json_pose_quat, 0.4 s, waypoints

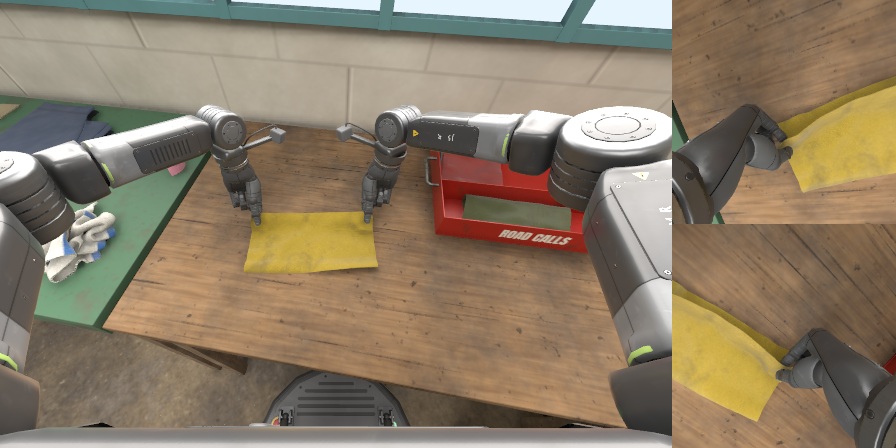R 490 -71 836, -70 15 -70, 71 4 -70, 0, tips 12 41 125, 16 54 126, 6 44 68, -10 41 61, -21 40 55. L 482 186 835, -69 -17 -70, -69 -15 71, 0, tips 14 -39 124, 16 -53 125, 6 -44 68, -10 -41 61, -21 -40 55. Base. Head 0 52. Camera 90 1 1369, 58 0 -82, 0 -100 0
{"right": {"position": [0.490, -0.071, 0.836], "rotation": [0.323, -0.658, -0.646, 0.214], "gripper": 0.000, "thumb": [0.012, 0.041, 0.125], "index": [0.016, 0.054, 0.126], "middle": [0.006, 0.044, 0.068], "ring": [-0.010, 0.041, 0.061], "little": [-0.021, 0.040, 0.055]}, "left": {"position": [0.482, 0.186, 0.835], "rotation": [0.304, 0.722, -0.576, -0.235], "gripper": 0.000, "thumb": [0.014, -0.039, 0.124], "index": [0.016, -0.053, 0.125], "middle": [0.006, -0.044, 0.068], "ring": [-0.010, -0.041, 0.061], "little": [-0.021, -0.040, 0.055]}, "base": [0.000, 0.000, 0.000], "head": [0.001, 0.908]}

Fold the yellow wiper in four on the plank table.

{"right": {"position": [0.490, -0.071, 0.832], "rotation": [0.324, -0.656, -0.646, 0.216], "gripper": 0.001, "thumb": [0.016, 0.049, 0.123], "index": [0.018, 0.045, 0.123], "ring": [-0.010, 0.041, 0.062]}, "left": {"position": [0.482, 0.186, 0.832], "rotation": [0.305, 0.721, -0.576, -0.235], "thumb": [0.015, -0.042, 0.123], "index": [0.017, -0.051, 0.124], "middle": [0.006, -0.044, 0.069]}}
